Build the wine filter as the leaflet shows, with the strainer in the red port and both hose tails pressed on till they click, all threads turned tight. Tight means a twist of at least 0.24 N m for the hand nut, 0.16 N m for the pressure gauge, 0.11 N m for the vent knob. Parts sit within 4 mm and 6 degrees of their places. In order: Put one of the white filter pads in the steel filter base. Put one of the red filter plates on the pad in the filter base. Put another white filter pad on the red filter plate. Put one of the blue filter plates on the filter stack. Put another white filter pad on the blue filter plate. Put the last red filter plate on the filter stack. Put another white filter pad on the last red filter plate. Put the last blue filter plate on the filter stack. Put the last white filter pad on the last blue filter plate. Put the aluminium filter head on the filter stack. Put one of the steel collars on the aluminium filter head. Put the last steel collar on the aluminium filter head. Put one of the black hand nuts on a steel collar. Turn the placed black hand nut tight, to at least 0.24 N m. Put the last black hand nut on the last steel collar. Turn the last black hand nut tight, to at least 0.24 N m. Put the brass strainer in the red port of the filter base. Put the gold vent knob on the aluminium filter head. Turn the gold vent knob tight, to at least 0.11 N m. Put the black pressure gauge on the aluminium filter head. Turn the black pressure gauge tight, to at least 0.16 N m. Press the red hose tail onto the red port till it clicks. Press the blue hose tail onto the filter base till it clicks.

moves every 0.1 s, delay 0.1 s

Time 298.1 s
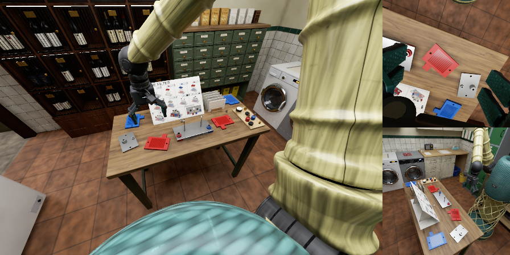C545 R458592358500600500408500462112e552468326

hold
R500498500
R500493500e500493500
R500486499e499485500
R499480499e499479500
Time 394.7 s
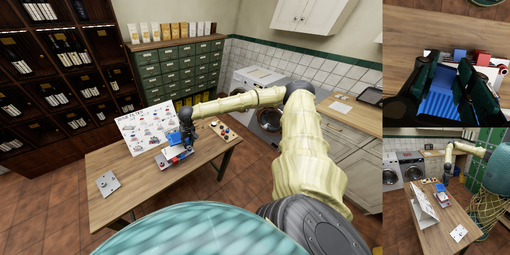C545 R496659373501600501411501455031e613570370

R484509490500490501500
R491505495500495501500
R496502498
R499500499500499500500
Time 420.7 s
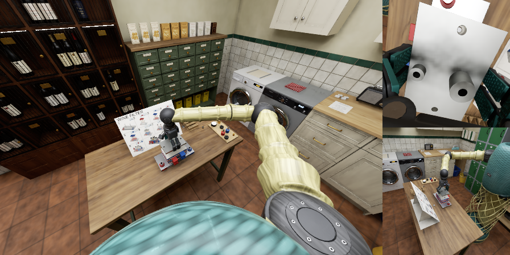C545 R473667380500600500443500582100e592602376

R500507499
R500505499
R500502500
hold
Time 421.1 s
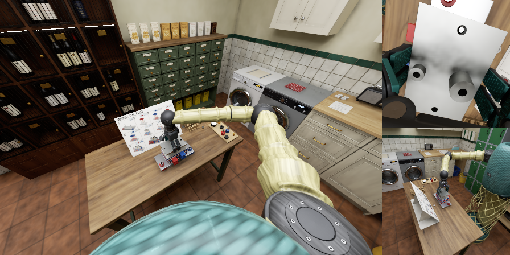C545 R473670380501600500443500582100e592603376

hold
hold
R499502499
R499506499
R500511499
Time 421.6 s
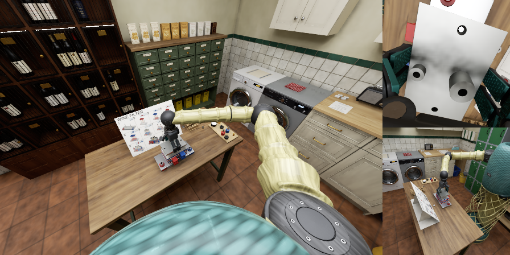C545 R473671380500600500443500582100e592604376

R500514500e499510498
R500513499
R500509499
R499504500
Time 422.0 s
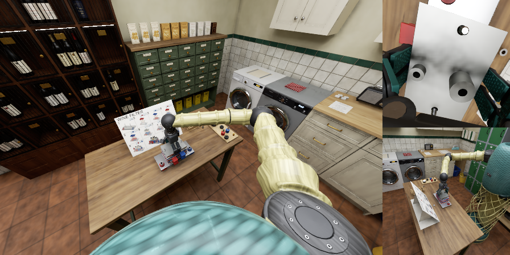C545 R473677380501600500443500582100e592607375

R499502499
hold
R500499499
hold
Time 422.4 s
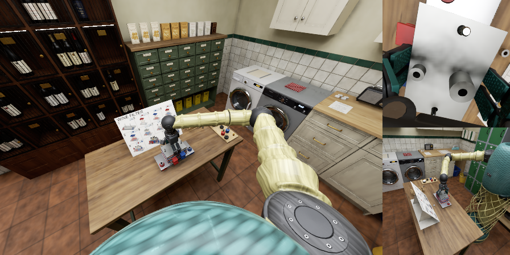C545 R473679380501600500443500582100e591608375

hold
R500498499500500500504
hold
R500499500500501500510
R499497500500501500505
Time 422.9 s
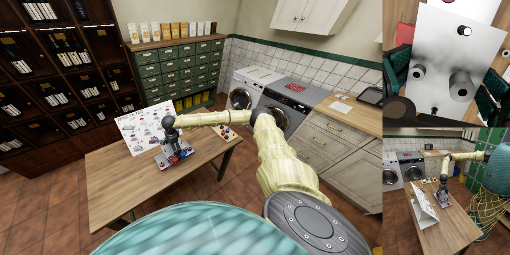C545 R473679380501600500443500582103e591608375

R499493499
R500486499500500500506
R497478503500502500500
R492471509500506500497e493491504
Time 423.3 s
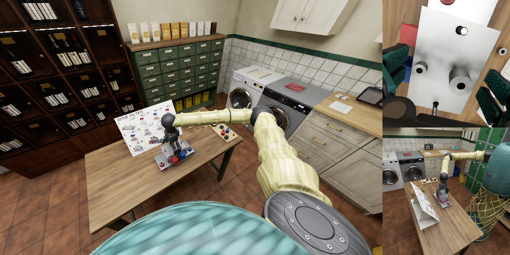C545 R473674380501600500444500583112e592606375

R484469517500513500476
R476470526500521500500
R470472532500528499477
R467476534500533500500e466496509
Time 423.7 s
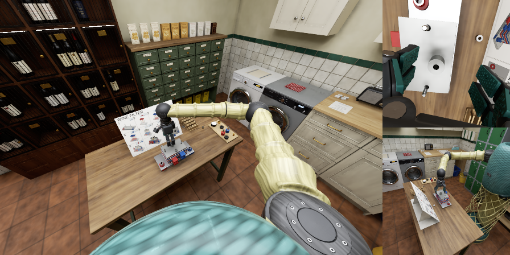C545 R465662389500600500466500594084e586602378

R468483530501537500468e466500507
R472491525501541500500e470502505
R476502517501541500475e474505503
R482516510501539500500e481512500
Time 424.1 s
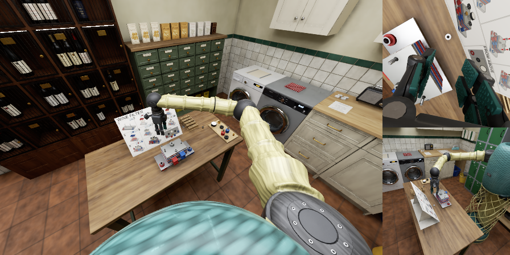C545 R452656401501600500521500598041e571600381

R488531502501536500500e488520497
R494546494501532501500e496528494
R499553490501527501500e500530493
R501552489501523500500e502528492
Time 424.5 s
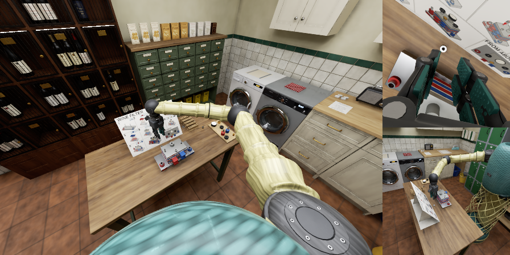C545 R447671401501600500566499575030e565608381

R501542490500517500500e501523493
R501530492500512500500e501517494
R501518495501507500500
R500509497501504501500
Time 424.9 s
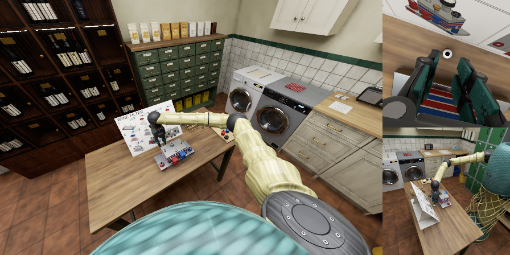C545 R448687398501600500582499557030e565618378

hold
R500501500500500500500
R500500500
hold
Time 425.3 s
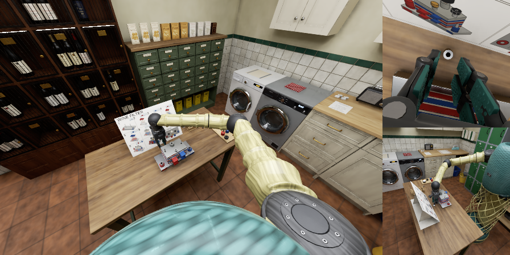C545 R448688398501600501583499555030e565620377

hold
R500503499
R500507499
R500514499
R500519500
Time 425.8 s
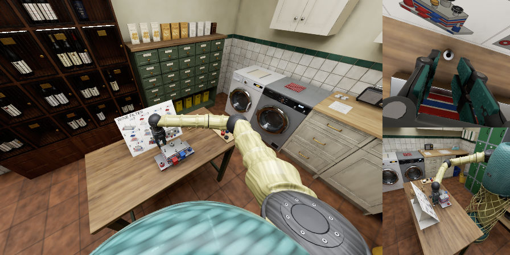C545 R448690398501600501583499556030e565620377

R499521500
R499517499
R500511499
R500505500
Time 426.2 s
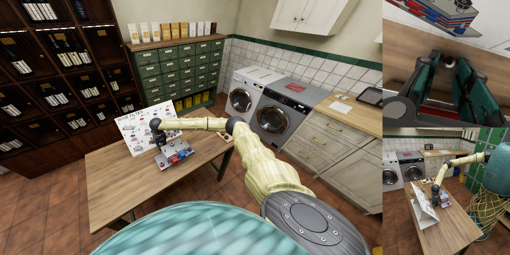C545 R448699397501600500583499556030e564623376

hold
hold
R500500500500500500470
hold
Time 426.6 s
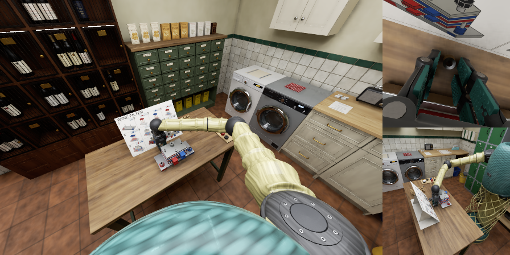C545 R448699397501600500583499556030e564624376

hold
hold
hold
hold
R500497499
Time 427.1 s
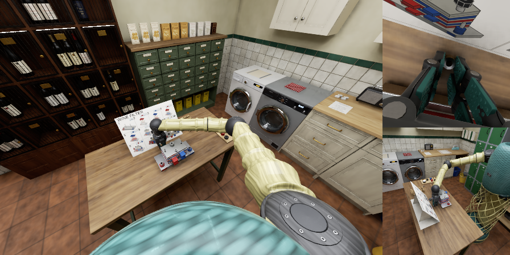C545 R448699398501600500583499556016e564624376

R500492499
R500485499e502497501
R500477499e502495502
R500465498
